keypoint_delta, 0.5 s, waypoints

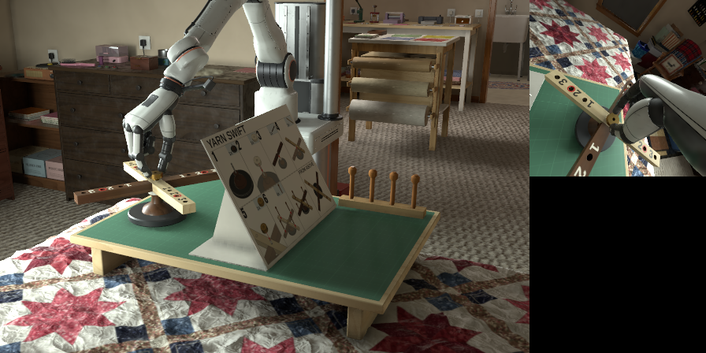R -275 445 1474, 3 100 3, -78 4 -63, 11, tips 17 44 177, 26 89 177, 9 64 99, -14 59 88, -31 57 80. Base. Camera 1348, 0 30 95, 100 0 0

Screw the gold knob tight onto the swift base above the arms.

R500501500507500506493501495t502494500i499506500m500500500r500500500l500500500
